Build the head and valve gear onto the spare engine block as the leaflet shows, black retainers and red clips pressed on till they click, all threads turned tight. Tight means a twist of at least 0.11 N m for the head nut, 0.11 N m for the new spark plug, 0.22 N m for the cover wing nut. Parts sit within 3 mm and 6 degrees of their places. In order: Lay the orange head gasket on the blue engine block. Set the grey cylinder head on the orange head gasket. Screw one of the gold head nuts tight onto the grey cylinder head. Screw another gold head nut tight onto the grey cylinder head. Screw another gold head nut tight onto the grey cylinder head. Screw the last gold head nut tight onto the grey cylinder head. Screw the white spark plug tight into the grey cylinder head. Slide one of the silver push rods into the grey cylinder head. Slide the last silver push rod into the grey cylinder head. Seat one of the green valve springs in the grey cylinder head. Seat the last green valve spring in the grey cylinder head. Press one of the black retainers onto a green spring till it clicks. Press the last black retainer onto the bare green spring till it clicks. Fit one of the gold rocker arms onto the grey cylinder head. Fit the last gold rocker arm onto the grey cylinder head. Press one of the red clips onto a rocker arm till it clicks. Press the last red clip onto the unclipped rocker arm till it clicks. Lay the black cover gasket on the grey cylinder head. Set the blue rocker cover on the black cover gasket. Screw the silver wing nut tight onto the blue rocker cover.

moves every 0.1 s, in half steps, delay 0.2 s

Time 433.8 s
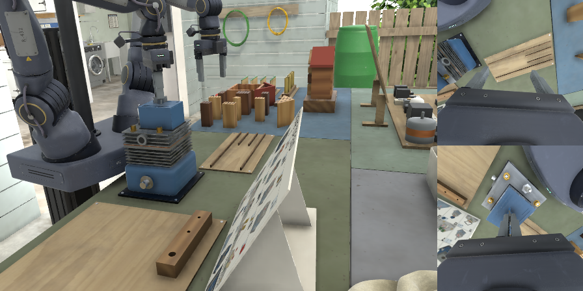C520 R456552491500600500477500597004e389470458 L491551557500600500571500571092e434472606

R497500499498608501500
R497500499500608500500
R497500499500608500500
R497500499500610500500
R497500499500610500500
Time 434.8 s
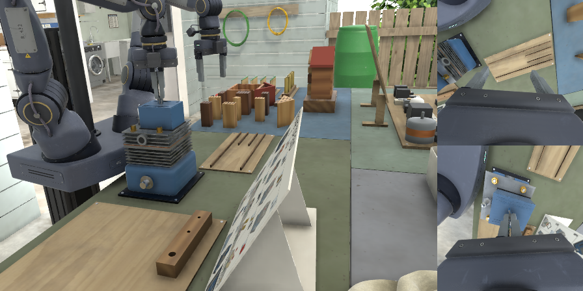C520 R456552491500600501599500484004e388468463 L491551557500600500571500571092e434472606

R497500497498602501540
R497500497497566499540
R497500499498528501540
R497500499500504500540
R497500499500500500539
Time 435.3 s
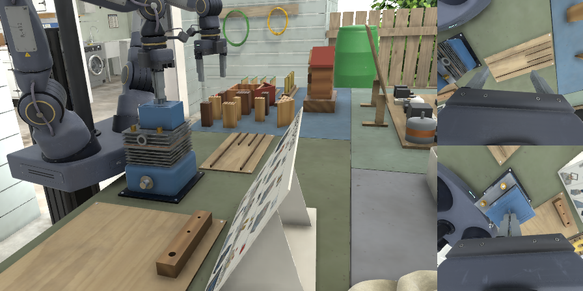C520 R457552491500600500559500419004e387468465 L491551557500600500571500571092e434472606

hold
hold
hold
R498498501500492500500
R497498499500456500500
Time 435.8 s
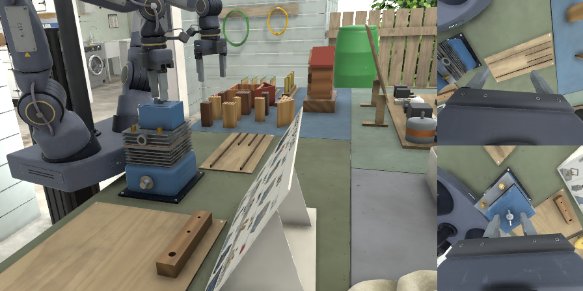C520 R456552491500600500558500419046e387468465 L491551557500600500571500571092e434472606

R497498499500416500500
R498498501500394500500
R498500501500390500500
R497500499500392500500
R497500499500392500500
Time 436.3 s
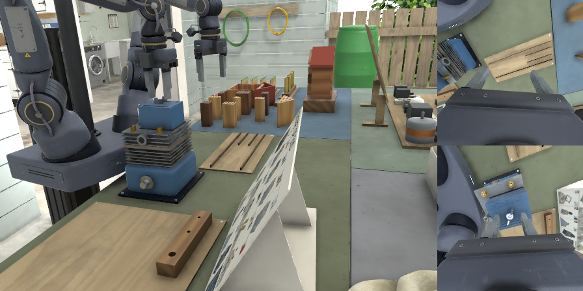C520 R456552491500600500594500466046e388468463 L491551557500600500571500571092e434472606

R497498499500390500500
R496498502500390500500
R496498502500392500500
R498500501500392500500
R499500498500390500500
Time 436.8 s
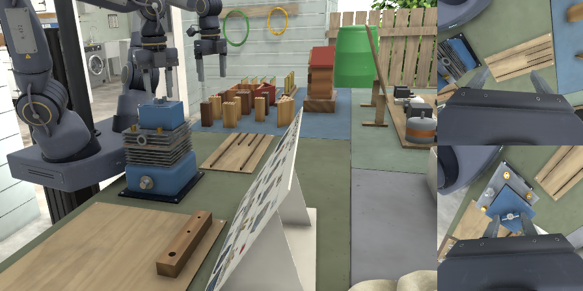C520 R456552491500600500581500558046e388469461 L491551557500600500571500571092e434472606

R497500499500392500500
R498498501500390500500
R498498501500390500500
R498498501500392500500
R497500499500398500500e506508484
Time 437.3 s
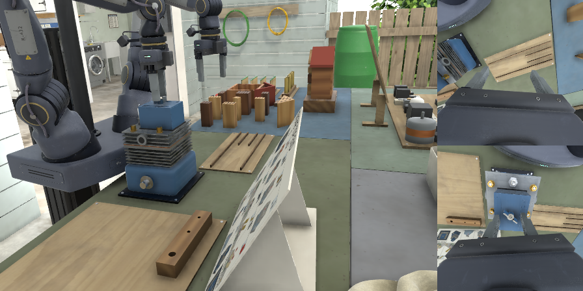C520 R456552491500600500496500600046e389470459 L491551557500600500571500571092e434472606

R497500499500436500500
R497500499500476500500
R496498502
R496498502500500500460
R498498501500500500460
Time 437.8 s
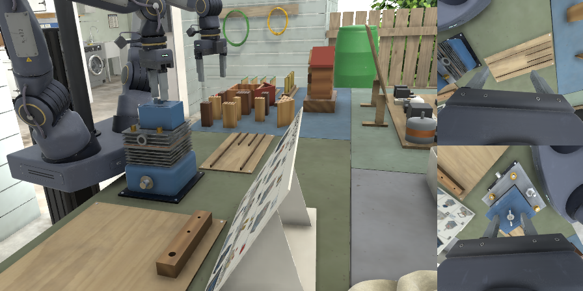C520 R456552491500600500441500581046e390471456 L491551557500600500571500571092e434472606

R498500501500500500460
R497500499
hold
R497498499500500500461
hold
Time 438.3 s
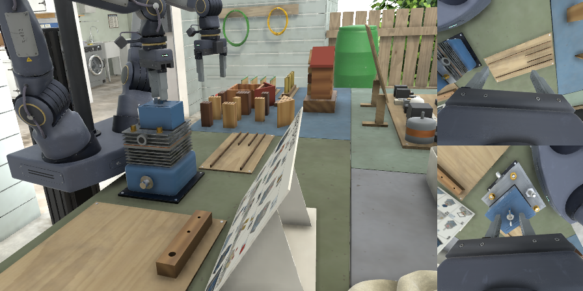C520 R456552491500600500441500581025e390471456 L491551557500600500571500571092e434472606

hold
hold
hold
hold
hold
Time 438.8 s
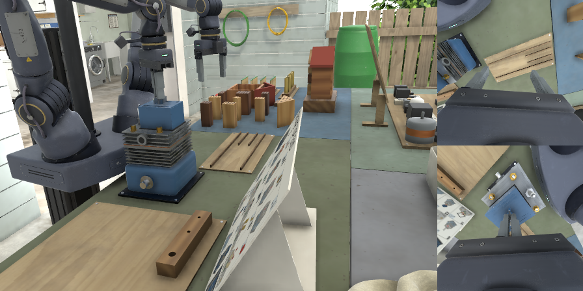C520 R456552491500600500441500581004e390471456 L491551557500600500571500571092e434472606

R498500501500544500500
R498500501500588500500
R500500500500608500500
R499500498500610500500
R499500498500610500500
R499500498498608501500
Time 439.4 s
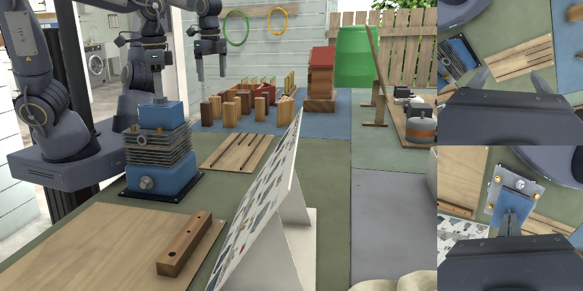C520 R456552491500600500507500600004e389470459 L491551557500600500571500571092e434472606

R499500498498610501500
R499500498500612500500
R499500498499612498500
R499500498499610498500
R498500496500608500500
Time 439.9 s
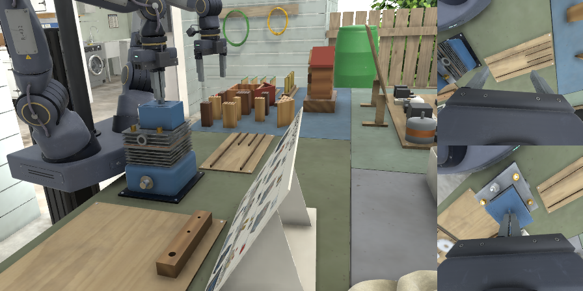C520 R456552492500600500587500550004e388469461 L491551557500600500571500571092e434472606

R498500496500608500500
R498500496498608501500
R497500497498610501500
R497500497497610499500
R497500497497602499540
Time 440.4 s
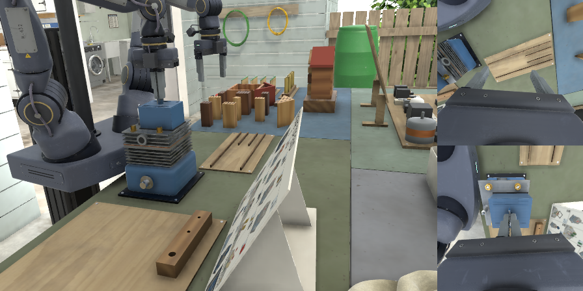C520 R457552492499600501590501456004e388468464 L491551557500600500571500571092e434472606

R497500497500568500540
R497500497500528500540
R497498499500504500536
hold
hold
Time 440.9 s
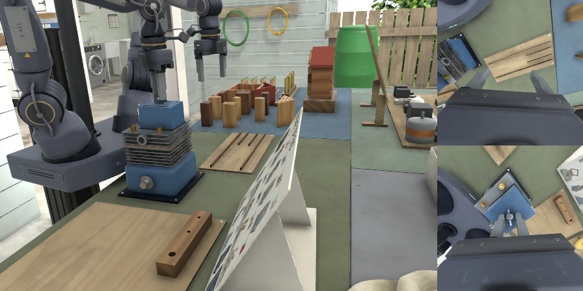C520 R456552491500600501558500419039e387468465 L491551557500600500571500571092e434472606

R496500502498492501500
R496500500500456500500
R498500501500416500500
R497498499500396500500
R498498501500392500500
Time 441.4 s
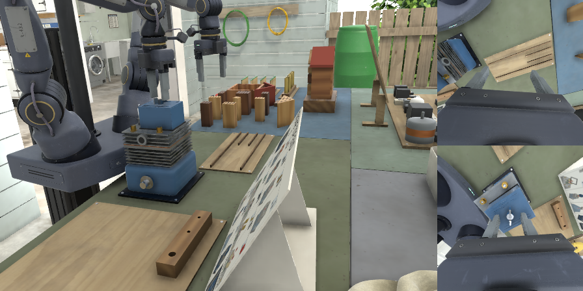C520 R456552491500600500580500440046e387468464 L491551557500600500571500571092e434472606

R497498499500390500500
R497500499500388500500
R497500499500390500500
R498500501502392499500
R498498501500394500500
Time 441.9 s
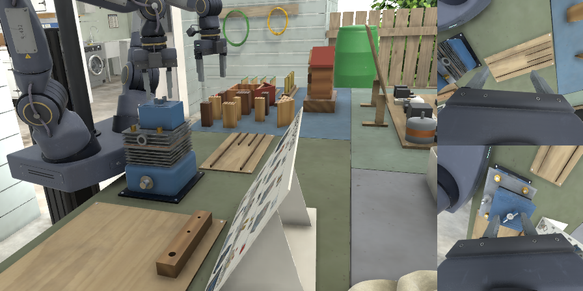C520 R456552491500600500594500534046e388469462 L491551557500600500571500571092e434472606

R498498501500390500500
R498498501500390500500
R497500499500392500500
R497500499500390500500
R498500501500390500500
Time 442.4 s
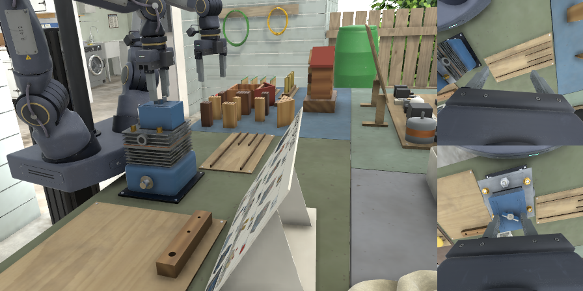C520 R456552491500600500526500597046e389470460 L491551557500600500571500571092e434472606

R498498501500390500500
R498498501500398500500
R497498499500436500500
R497500499500474500500
hold
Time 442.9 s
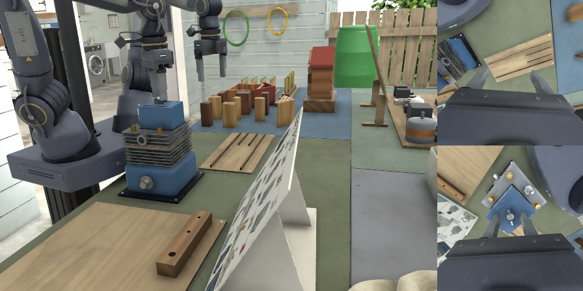C520 R457552491500600500443500582046e390471457 L491551557500600500571500571092e434472606

R496500502500500500460
R496498502500500500460
R498498501500500500460
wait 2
R496500500500500500468
hold
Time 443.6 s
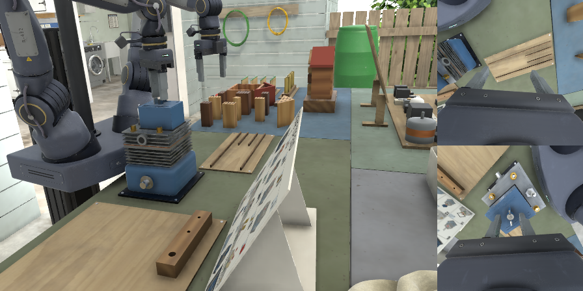C520 R457552491500600500441500581025e390471457 L491551557500600500571500571092e434472606

hold
hold
hold
R497498499500508500500
R497500499500544500500
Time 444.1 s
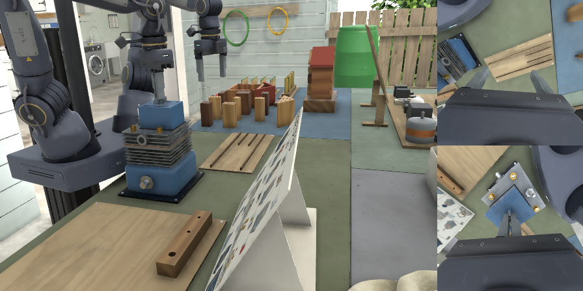C520 R456552491500600500441500581004e390471457 L491551557500600500571500571092e434472606

R497500499500584500500
R497500499500606500500
R497500499500612500500
R497500499498612501500
R497500499498612501500
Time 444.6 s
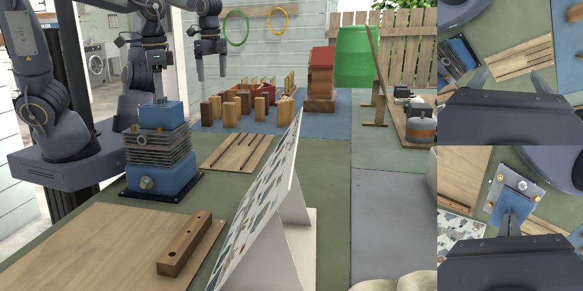C520 R456552491500600500497500600004e389470459 L491551557500600500571500571092e434472606

R497500499500610500500
R497500499500612500500
R497500499500612500500
R497500499500614500500
R497500499500610500500
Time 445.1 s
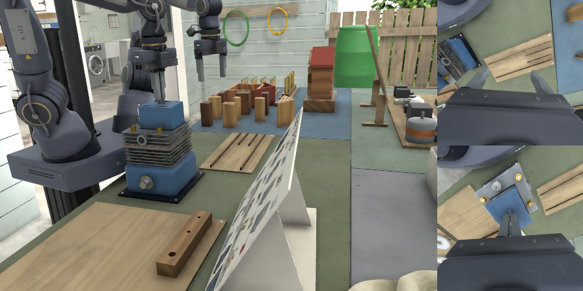C520 R456552491500600500583500556004e388469462 L491551557500600500571500571092e434472606

R497500499500610500500
R497500499498612501500
R497500499498606501500e499498503
R497498499499568498500
R497498499499530498500
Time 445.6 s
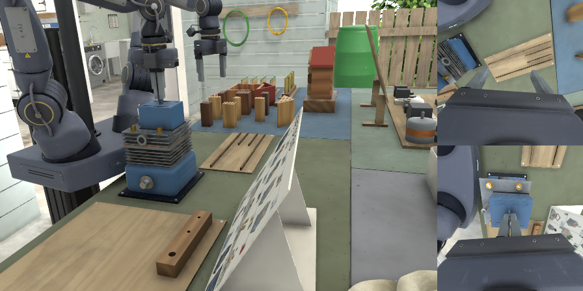C520 R456552491499600500593501462004e388468464 L491551557500600500571500571092e434472606

hold
hold
R497498499500502500515
hold
hold
hold
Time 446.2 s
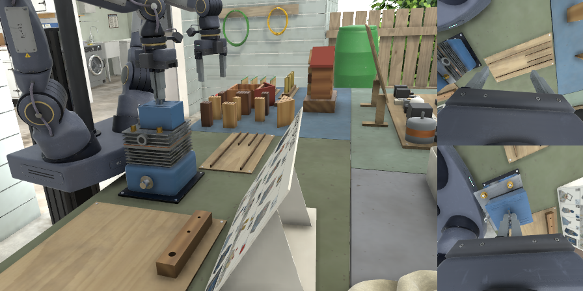C520 R456552491500600500583500444005e387468464 L491551557500600500571500571092e434472606

hold
hold
R497498499500500500500
R493482490500496500500
R485468476500490500500
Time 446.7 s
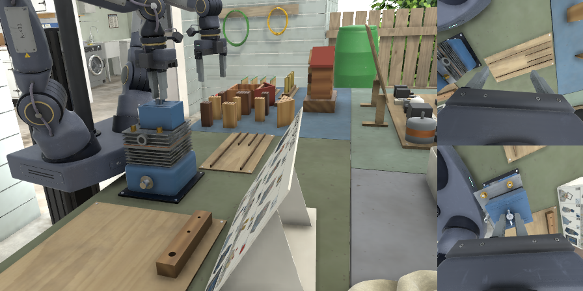C520 R456552491500600500583500444020e387468464 L491551557500600500571500571092e434472606

R469468446500478500500
R455480422500468500504
R447488405500464500500
R444494403500464500510
R447496404498464501500
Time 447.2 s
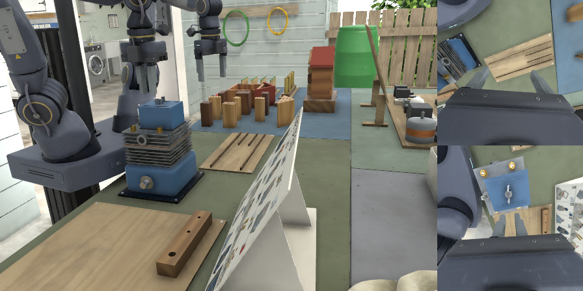C520 R449546476500600501592500462020e374469460 L491551557500600500571500571092e434472606

R447498405498462501511
R448500407498462501500
R447504405500464500504
R447506404500464500500
R447508405498464501500
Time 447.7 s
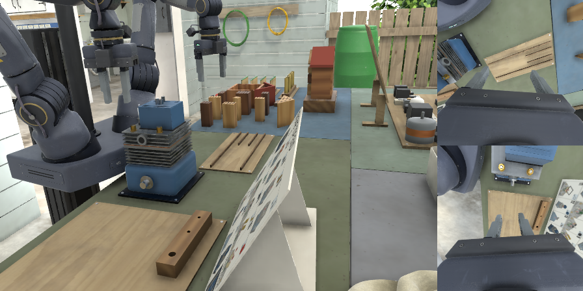C520 R435546451500600501600500494040e359471460 L491551557500600500571500571092e434472606

R450510406498464501500
R453514412498464501500
R460518428498470501500
R471520452498478501500
R486514475498488501500
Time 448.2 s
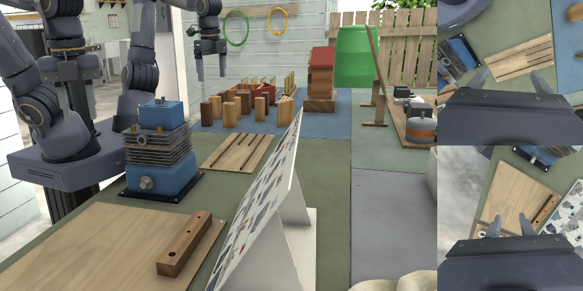C520 R423549428500600500597500525040e356472462 L491551557500600500571500571092e434472606

R494504492
hold
hold
hold
hold
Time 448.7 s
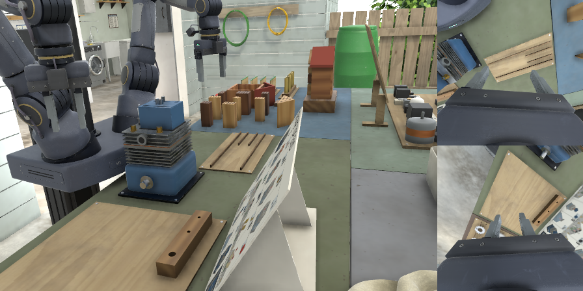C520 R421551424500600500595500530040e356471462 L491551557500600500571500571092e434472606

R501500502
R502500504
hold
hold
hold
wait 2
